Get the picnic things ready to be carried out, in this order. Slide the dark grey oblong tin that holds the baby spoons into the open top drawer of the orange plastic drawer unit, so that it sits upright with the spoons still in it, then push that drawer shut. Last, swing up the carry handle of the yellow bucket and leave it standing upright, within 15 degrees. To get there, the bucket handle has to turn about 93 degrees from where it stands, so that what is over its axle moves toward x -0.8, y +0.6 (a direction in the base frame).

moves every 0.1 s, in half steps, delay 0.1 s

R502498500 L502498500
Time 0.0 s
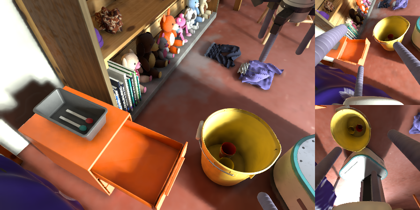C551 R582593372500600500475500597116e610434369 L543597264494544589597523496116e606494179

R502500500
R500502498
R500508498e499510498 Le502504500
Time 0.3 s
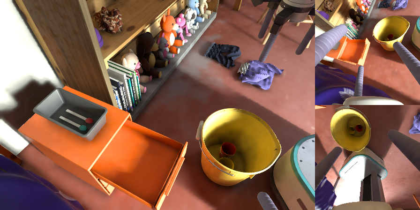C551 R582593372500600500475500597116e609435369 L543597264494544589597523496116e605494179

R502512500e500518498 L500496498e504506501
R502516500e500520500 Le504508499
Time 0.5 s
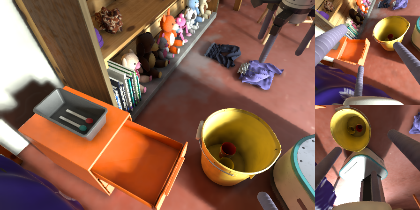C551 R582594372500600500475500597116e609437369 L543597264494544589597523496116e606495179

R502520500e498522500 Le504508499
R502524500e498528500 Le506510499
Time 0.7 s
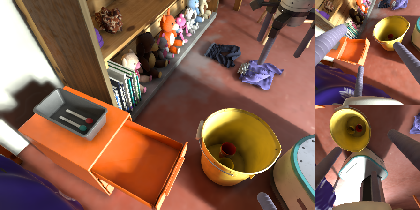C551 R582596372500600500475500597116e609438369 L543597264494544589597523496116e606495179

R500528500e498530500 Le506510499
R500530498e498534500 L502496500e508510500
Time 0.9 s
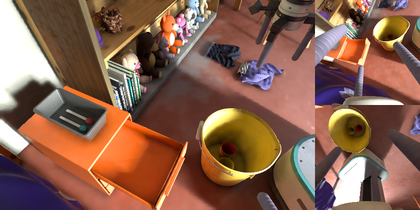C551 R582600372500600500475500597116e609442369 L543597264494544589597523496116e608496178

R502534499e499536498 Le508512500
R502536500e499540498 Le510514500
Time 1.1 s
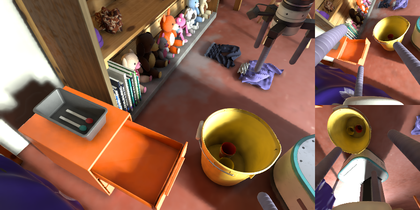C551 R582602372500600500475500597116e609444369 L543597264494544589597523496116e608496178

R502538500e498542500 Le510516500
R500538500e496542499 Le510516500
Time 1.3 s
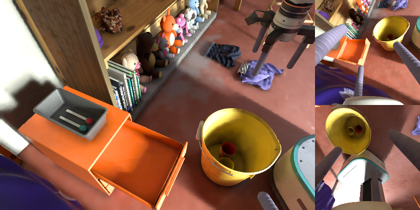C551 R582608372500600500475500597116e609451369 L543597264494544589597523496116e610498178

R500540500e494542499 Le510516500
R500542500e492544500 Le512518501
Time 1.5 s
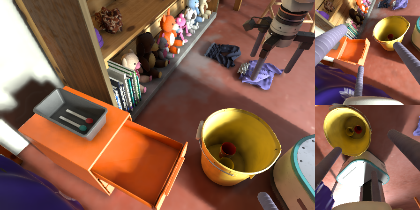C551 R582613372500600500475500597116e609456369 L543597264494544589597523496116e612500178

R502542499e494544501 Le512518501
R502540499e496542499 Le512518503
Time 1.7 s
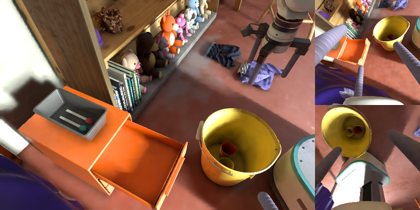C551 R582618372500600500475500597116e608461369 L543597264494544589597523496116e614501178

R502538500e496542499 Le512518503
R500538500e496542499 Le512518503
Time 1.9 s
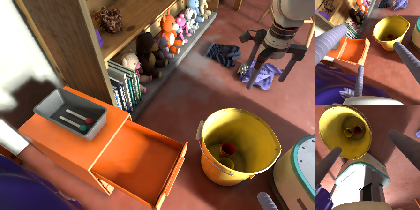C551 R582622372500600500475500597116e608465369 L543597264494545589597523496116e615503178

R500536500e498540500 Le512520503
R502534500e502538499 Le512520501
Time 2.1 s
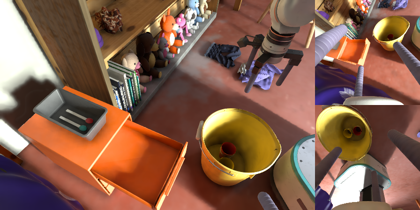C551 R582627372500600500475500597116e608470369 L543596264494544589597523496116e617505178

R502530500e507536498 L500498500e512520503
R500526500e502532499 Le510518502
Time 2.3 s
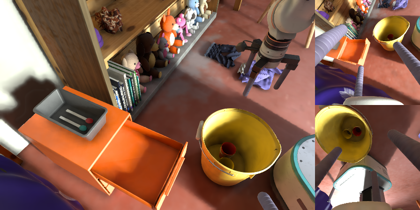C551 R582631372500600500475500597116e609474369 L543596264494544589597523496116e619507179

R500524500e498526500 L502500500e508516502
R502520500e496522499 Le504514501
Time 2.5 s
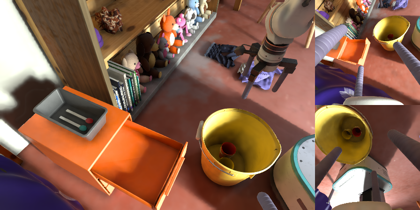C551 R582633372500600500475500597116e610475369 L543597264494545589597523496116e619507179

R502516499e496518499 Le504512501
R500510498e496514499
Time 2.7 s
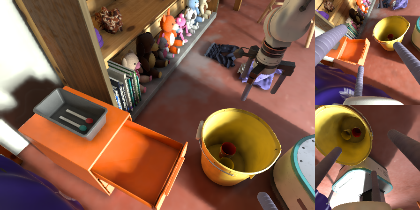C551 R582636372500600500475500597116e610478369 L543597264494544589597523496116e621509179

R500508500e496510499
Re496506501
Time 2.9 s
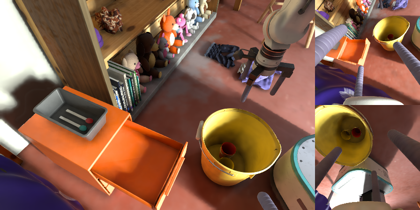C551 R582637372500600500475500597116e610479368 L543597264494544589597523496116e621509179

hold
hold
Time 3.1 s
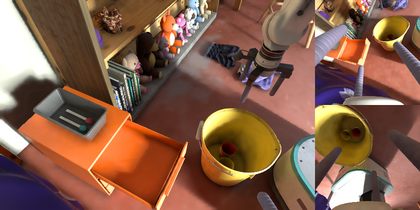C551 R582637372500600500475500597116e610479369 L543597264494544589597523496116e621509179

hold
R486498499497506503500
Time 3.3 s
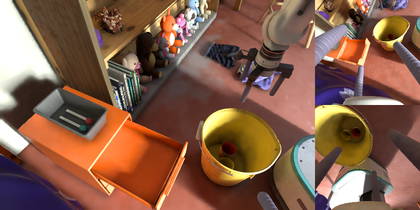C551 R582637372500600500475500597116e610480369 L543597264494544589597523496116e621510179

R466498496495512505495
R442496494492520506500
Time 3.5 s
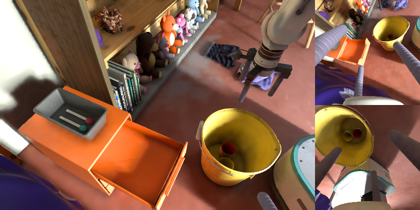C551 R578637371498600498479502598116e610480371 L543597264494544589597523496116e621510179

R423496494489528510490
R413496494487532511500
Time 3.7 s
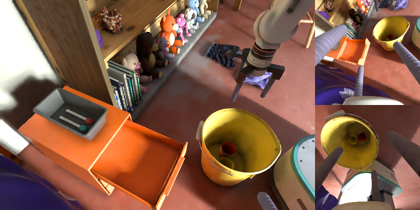C551 R570637371495600494490505599106e609482374 L543597264494544589597523496116e621510179

R409494493485532511497
R409494495487532513500
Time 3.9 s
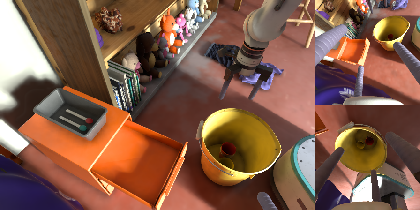C551 R559637370490599490502511599103e607484378 L543597264494544589597523496116e621510179

R409494495487532513495
R409494493487532513500
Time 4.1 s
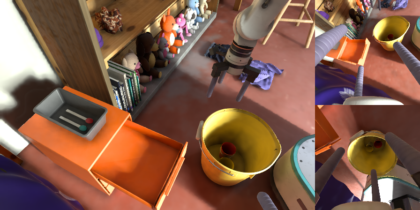C551 R549636369484598486514516598098e605487381 L543597264494544589597523496116e621509179

R409492495487532513496
R409492495487532511500
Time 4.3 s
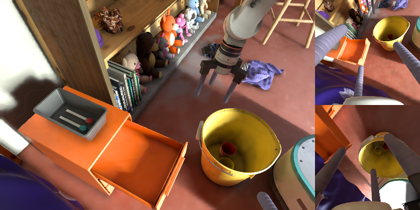C551 R541636368480597484522520595094e604488383 L543597264494544589597523496116e621509179

R409492495487532511496
R411494495487530513500
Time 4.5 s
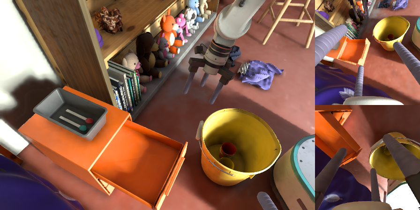C551 R531635368474595482533526591090e601491384 L543597264494544589597523496116e621509179

R409492495487532513496
R408492496488532514500
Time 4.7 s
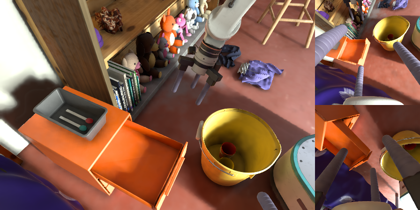C551 R518635367466592481545534582086e596496386 L543597264494544589597523496116e621509179

R410492497488532514496
R410492497487532513500
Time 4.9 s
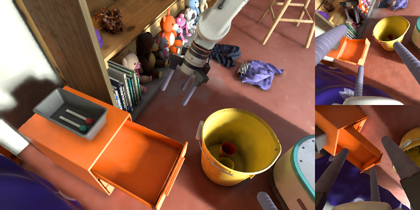C551 R510634366461590481551538577082e595497385 L543597264494544589597523496116e621509179

R410492497487532513496
R410492497487532511500
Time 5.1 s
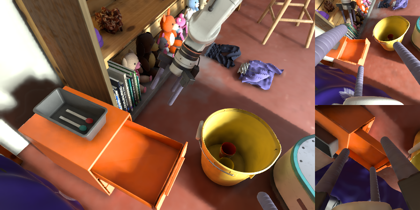C551 R497634366454587482560546565078e589502385 L543597264494544589597523496116e621509179

R410490497487532511496
R411490495488532514500
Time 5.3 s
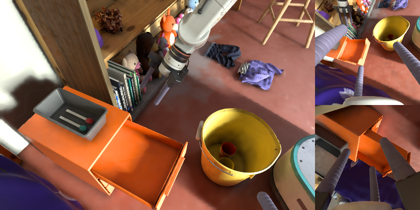C551 R487633365448584483566551555074e585505383 L543597264494544589597523496116e621509179

R410492497488532514496
R410492497487532513500
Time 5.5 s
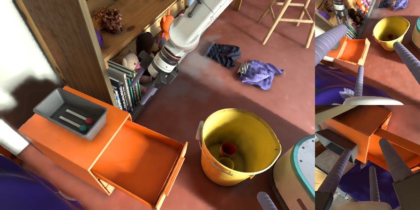C551 R477632365443581486570557544070e581509380 L543597264494544589597523496116e621509179

R410490497487530513496
R410490499488532514500
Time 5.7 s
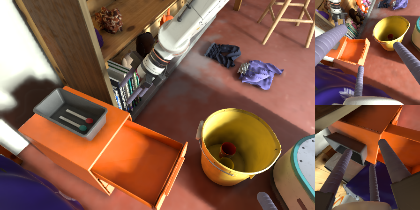C551 R467632365438578489572562532066e577513377 L543597264494544589597523496116e621509179

R410490499489532512496
R410490497489532512500
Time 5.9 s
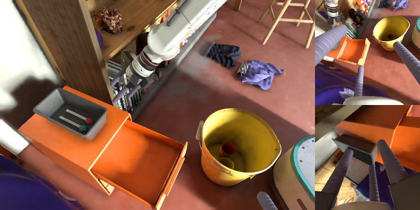C551 R456631365434575493572566520062e572517371 L543597264494544589597523496116e621509179

R412492499488532514497
R418492499488530514500
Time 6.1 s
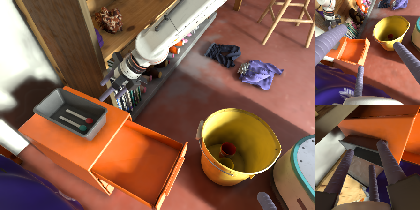C551 R446630365430571498571570507059e567522363 L543597264494544589597523496116e621509179

R428492499489526510500
R450492496494520509500
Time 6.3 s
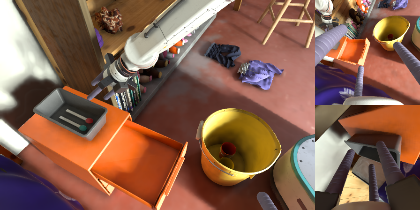C551 R440630365428569502569572499059e566525360 L543597264494544589597523496116e621509179

R470494495497512505500
R488494499
